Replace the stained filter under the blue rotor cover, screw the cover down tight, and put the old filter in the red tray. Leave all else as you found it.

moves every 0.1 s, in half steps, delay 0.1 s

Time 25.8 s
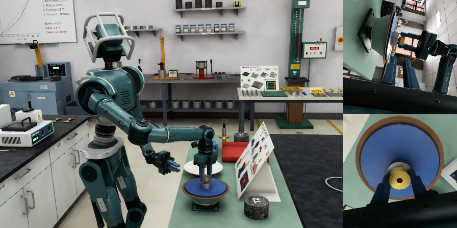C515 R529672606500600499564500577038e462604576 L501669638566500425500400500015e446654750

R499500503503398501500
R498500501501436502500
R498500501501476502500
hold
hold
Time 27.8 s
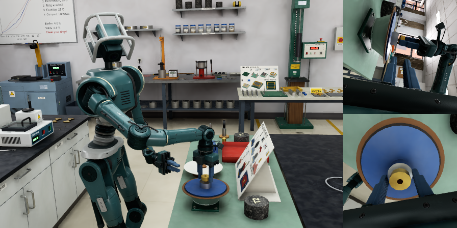C515 R529672606500600500564500423049e460609577 L501669638566500425500400500015e446654750

R500500500500604500500
R500500500500604500500
R500500500499604503500
R500500500499604503500
R501500502500604500500
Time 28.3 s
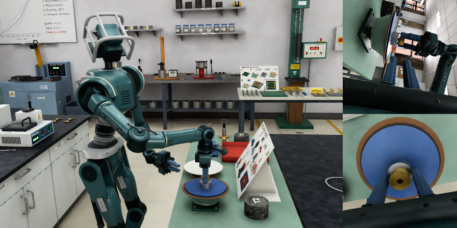C515 R529672606500600500473500404049e459613579 L501669638566500425500400500015e446654750

R500500500500604500500
R500500500498604501500
R500500500498606501500e495522512
R500500500500606500500
R500500500500604500500
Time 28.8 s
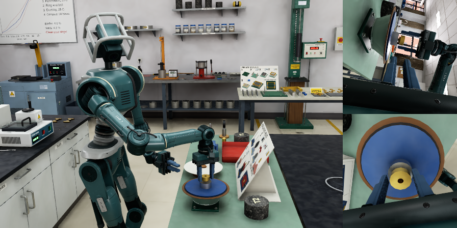C515 R529671606500600500405500468049e458617581 L501669638566500425500400500015e446654750

R500500500501604502500
R500500500501604502500
R500500500500598500500
R500500500498562501500
hold
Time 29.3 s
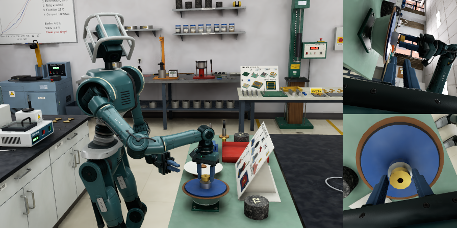C515 R529671606500600500419500559049e457621584 L501669638566500425500400500015e446654750

hold
R500500500
R500500500500496500460
R500500500500480500460
R500500500500460500460
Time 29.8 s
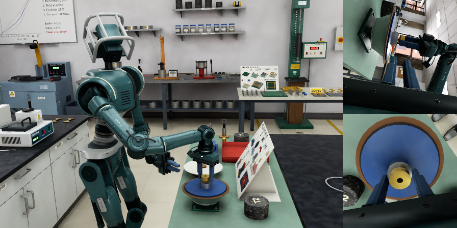C515 R529671606500600500424500565045e458622584 L501669638566500425500400500015e446654750

R499500498502430499490
R502500499502404499490
R502500499499392498490
R502500499499390498500
R502500499499392498500
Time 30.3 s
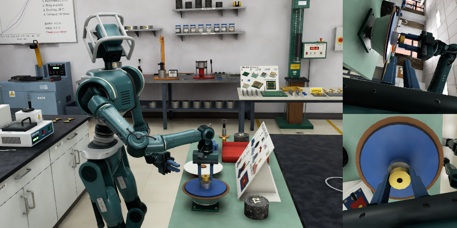C515 R529671606500600500401500513038e458618582 L501669638566499425500400500015e446654750

R502500499501392497500
R502500499501390497500
R502500499501390497500
R503500501501390497500
R504500500502390499500
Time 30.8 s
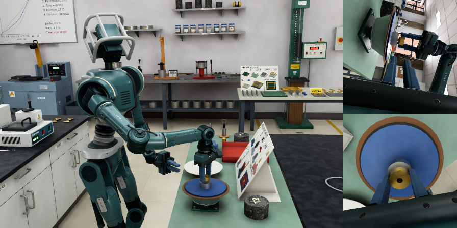C515 R529671606499600499436499423038e459614579 L501669638566499425500400500015e446654750

R503500501502390499500
R503500501504390498500
R503500501504392498500
R503500501504392498500
R504500503504390498500
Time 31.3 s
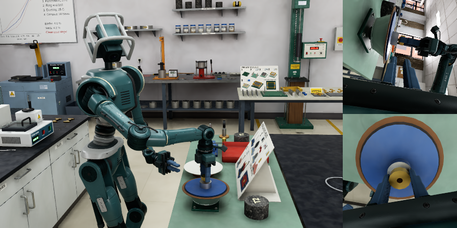C515 R529671606500600499541499409038e460609577 L501669638566499425500400500015e446654750

R504500503504390498500
R502500504503392501500
R502500504503392501500
R502500504503390501500
R502500504503390501500
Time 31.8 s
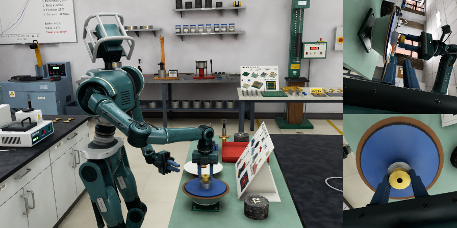C515 R529671606500600499599500486038e461606576 L501669638566500425500400500015e446654750

R501500502503390501500
R499500503503390501500
R499500503503390501500
R499500503503390501500
R499500503502390499500
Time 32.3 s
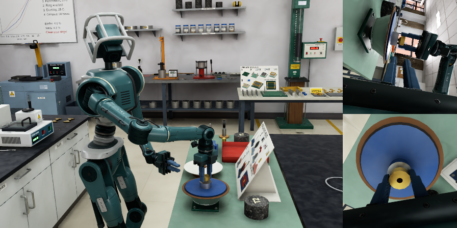C515 R529671606500600500564500577038e462603575 L501669638566500425500400500015e446654750

R499500503500398500500
R498500501500436500500
R498500501501476502500
hold
hold
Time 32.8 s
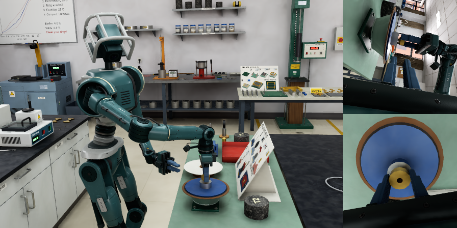C515 R529671606500600500500500600038e462601575 L501669638566500425500400500015e446654750

R498500501500546500511
R498500501500592500500
R500500500501610502500
R502500499501610502500
R500502500500610500500e493520504
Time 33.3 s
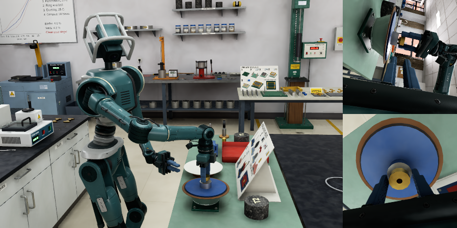C515 R529671606500600500550500586049e462603575 L501669638566500425500400500015e446654750

R500500500500610500500
R500500500500610500500
R500500500500610500500
R499502503500610500500
R500500500500610500500
